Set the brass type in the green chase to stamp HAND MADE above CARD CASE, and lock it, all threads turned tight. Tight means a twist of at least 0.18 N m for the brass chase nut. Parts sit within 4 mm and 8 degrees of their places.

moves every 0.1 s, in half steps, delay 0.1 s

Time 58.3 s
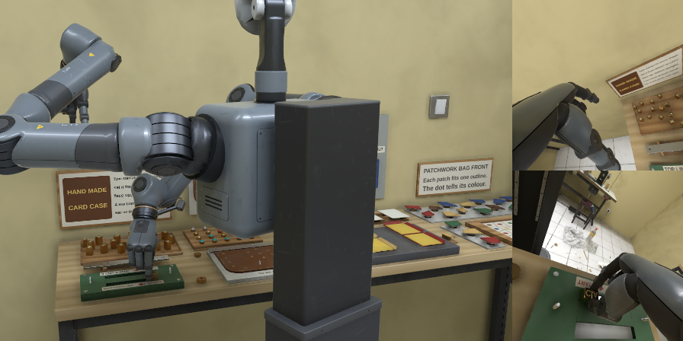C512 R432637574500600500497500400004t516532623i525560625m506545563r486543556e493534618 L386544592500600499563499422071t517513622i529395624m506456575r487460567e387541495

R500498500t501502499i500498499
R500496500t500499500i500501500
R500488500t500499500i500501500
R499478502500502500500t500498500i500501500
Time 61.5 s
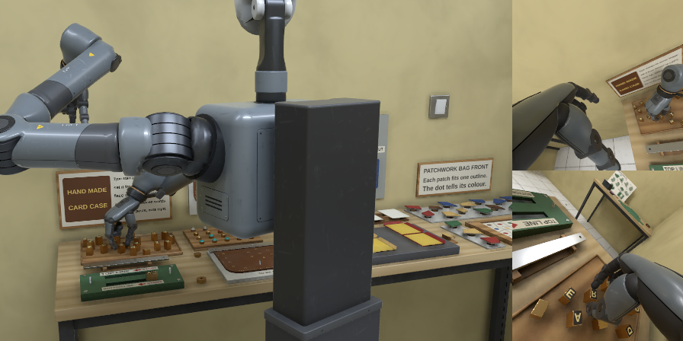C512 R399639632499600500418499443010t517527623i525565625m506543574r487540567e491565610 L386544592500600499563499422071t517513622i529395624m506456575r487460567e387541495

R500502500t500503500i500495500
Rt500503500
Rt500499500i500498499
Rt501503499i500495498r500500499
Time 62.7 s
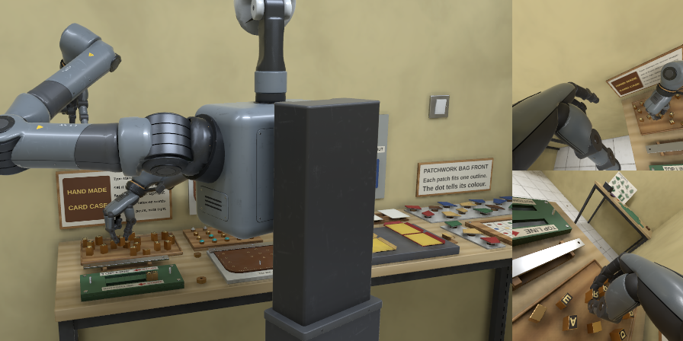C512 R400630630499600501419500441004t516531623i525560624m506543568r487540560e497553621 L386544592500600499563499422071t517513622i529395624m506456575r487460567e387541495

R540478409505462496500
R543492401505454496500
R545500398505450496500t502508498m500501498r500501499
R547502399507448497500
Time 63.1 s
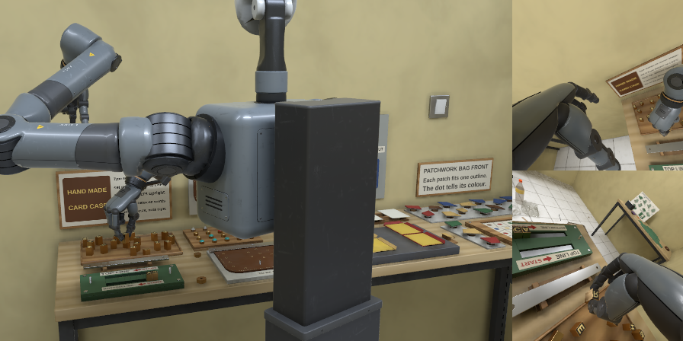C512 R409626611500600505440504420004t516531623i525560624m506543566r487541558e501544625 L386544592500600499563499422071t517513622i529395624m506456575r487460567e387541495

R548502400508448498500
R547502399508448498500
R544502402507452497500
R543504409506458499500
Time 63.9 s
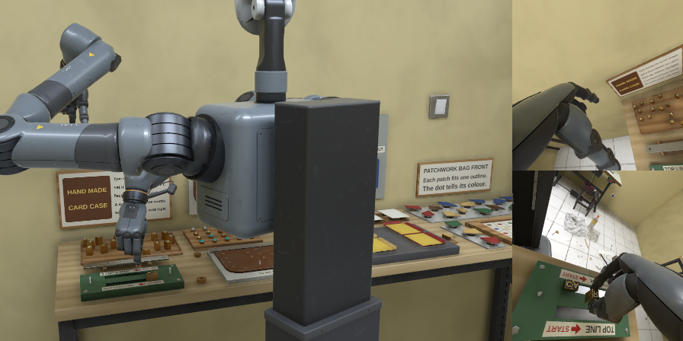C512 R426628574495599514497514401004t516531623i525560624m506544564r487542557e496538621 L386544592500600499563499422071t517513622i529395624m506456575r487460567e387541495

R505522489
R502518497
hold
R500502500
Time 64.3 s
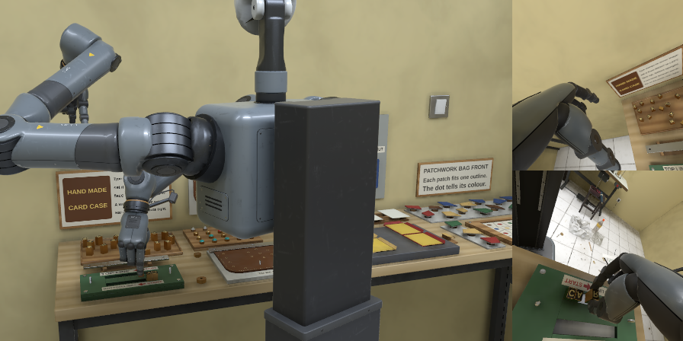C512 R427633572495599513500513401004t516531623i525560624m506544564r487542557e495541621 L386544592500600499563499422071t517513622i529395624m506456575r487460567e387541495

Rt503509498m500501499r500501499
hold
hold
R504504501500502500500
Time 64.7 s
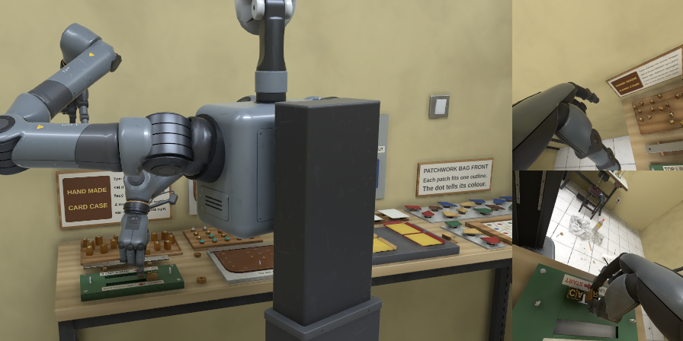C512 R427633572495599513500513401005t517531623i525560624m506545563r486543556e495541621 L386544592500600499563499422071t517513622i529395624m506456575r487460567e387541495

R509510501500506500500
R508510503
R503508502
R503506499
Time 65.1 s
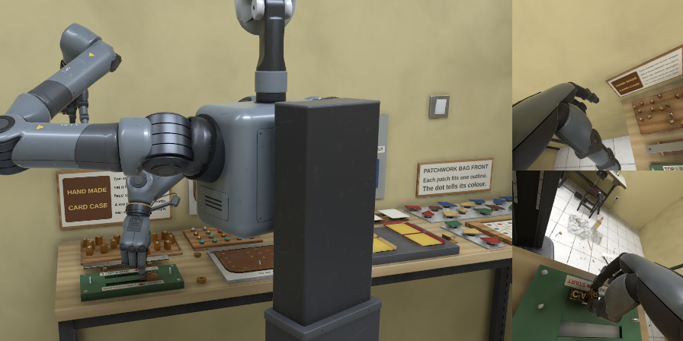C512 R428635572495599514497513401005t517531623i525560624m506545563r486543556e496542621 L386544592500600499563499422071t517513622i529395624m506456575r487460567e387541495

R501506498
R502504497
R502504497
R500504500495500497500
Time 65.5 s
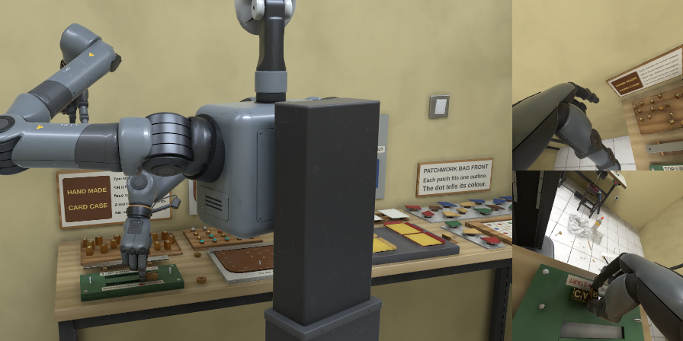C512 R428636572495599514497513401005t517531623i525560624m506545563r486543556e496542621 L386544592500600499563499422071t517513622i529395624m506456575r487460567e387541495

R499506504487500494500
R498506506483500494500
R500506507482500495500
R501504506486500496500
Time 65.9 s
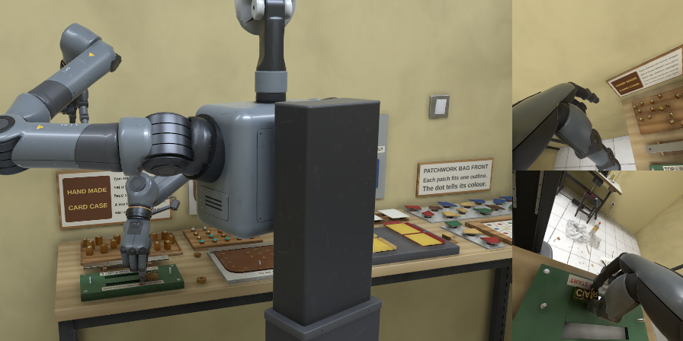C512 R428637572499600504497504400005t517531623i525560624m506545563r486543556e498549622 L386544592500600499563499422071t517513622i529395624m506456575r487460567e387541495

R502502504492500497500
R502500501
Rt502507498i500493498
Rt501502499i500498499
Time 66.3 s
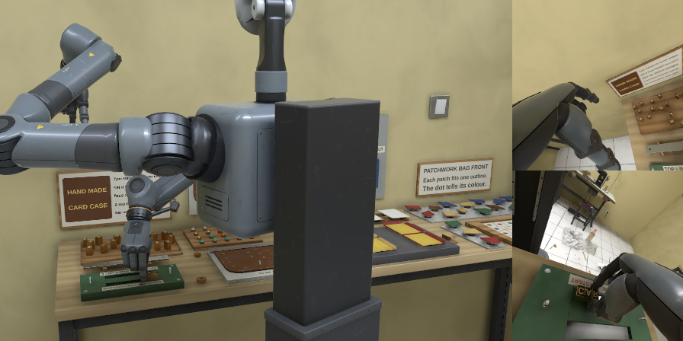C512 R428638573501600499497499400005t517531623i525560624m506545563r486543556e498550622 L386544592500600499563499422071t517513622i529395624m506456575r487460567e387541495

R502496501t500499500i500501500
R502486501t500499500i500501500
R499476502t500498500i500501500
R493464514499506502500t500498500i500502500
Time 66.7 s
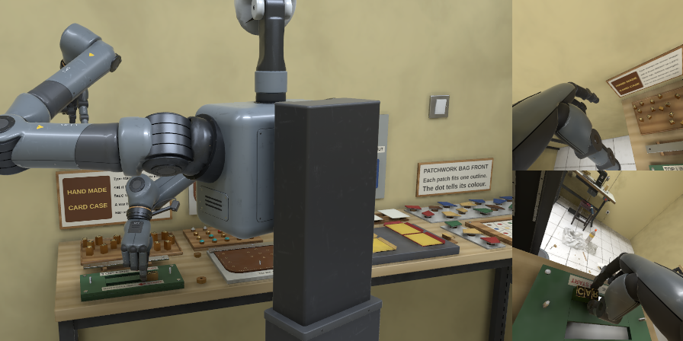C512 R429636573501600499498499400008t516529623i525562625m506545563r486543556e498549622 L386544592500600499563499422071t517513622i529395624m506456575r487460567e387541495

R486458532499514502500t500497500i500503500
R478468552499528504500t500498500i500504500m500499504r500499503
R467480572498542506500m500500506r500499505
R463490586499554509500i500502500m500500506r500499505e540494526
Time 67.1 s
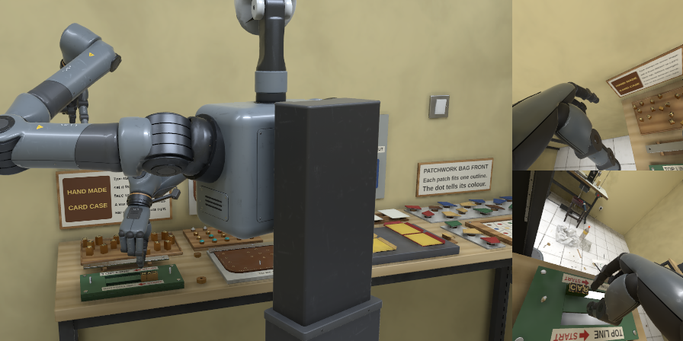C512 R425629581498600499482499402012t516527623i525565625m506545565r487542558e504545627 L386544591500600499563499422071t517513622i529395624m506456575r487460567e387541495

R463496590500562512500t500499501m500500506r500499506e540492526
R465500587501568513500m500499505r500499505
R464500581503568514500m500499504r500499504
R466500578506570513500t501500500
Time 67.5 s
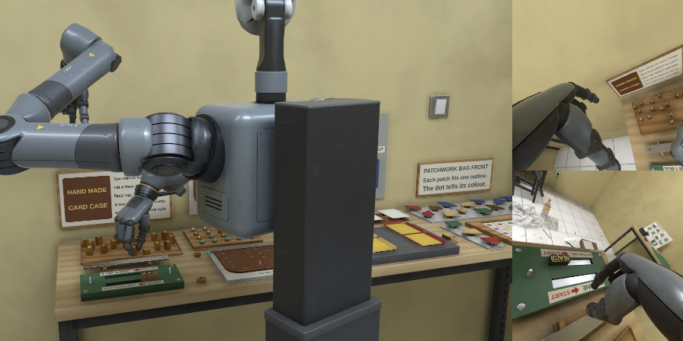C512 R416628600490600502440496420013t516526624i525566625m506544573r487541565e512543632 L386544592500600499563499422071t517513622i529395624m506456575r487460567e387541495

R466500574507570512500
R466500571508568510500m500500501r500500501
R467502569509568508500
R464502570510570507500
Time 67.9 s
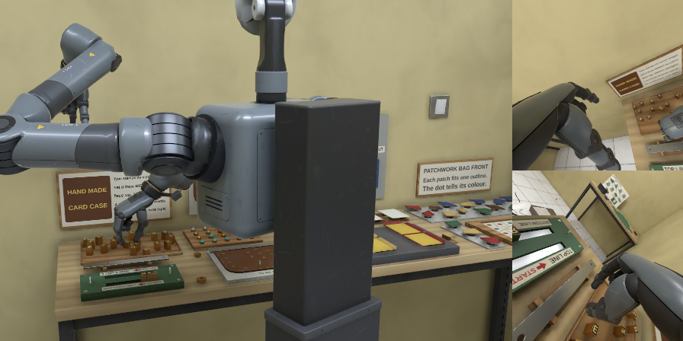C512 R409628617487598513409493460013t517526624i525567625m506544575r487540567e509534630 L386544592500600499563499422071t517513622i529395624m506456575r487460567e387541496

R466500571511566505500
R471498562511554505500
R476498549509540504500
R479498539508532503500e457484453
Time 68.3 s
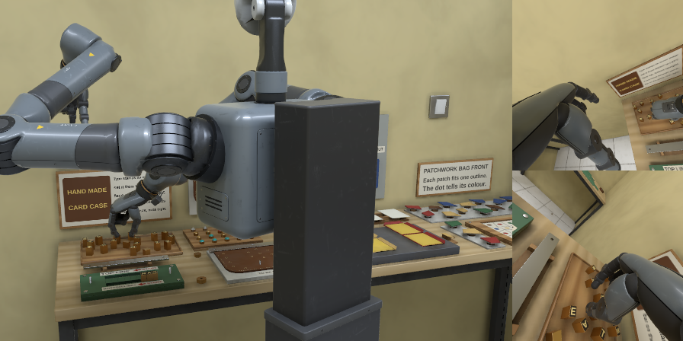C512 R402628631491597524400490502013t517526624i525567625m506544575r487540567e494522617 L385544591500600499563499422071t517513622i529395624m506456575r487460567e387541495

R482498538507530500500e469502470
R480502549507534500500e473512473
R472506561510540499500e464530467
R470508561510540499500e465544470
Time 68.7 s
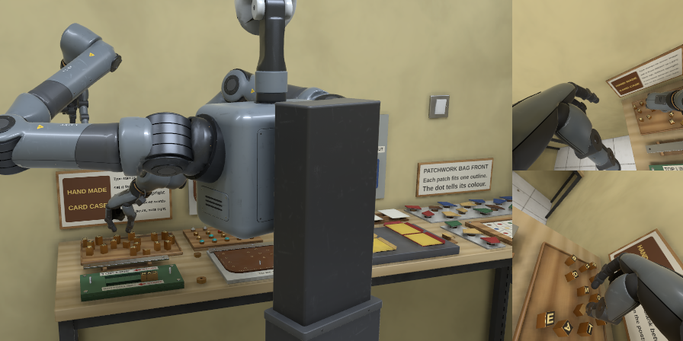C512 R398627642497595530404489526013t517526624i525567625m506544575r487540567e488525611 L386543592500600499563499422071t517513622i529395624m506456575r487460567e387541495

R474514555507534497500e473550473
R479514539506522499500e483552486
R487518520504510501500e492544495
R495516508503504499500e497530498
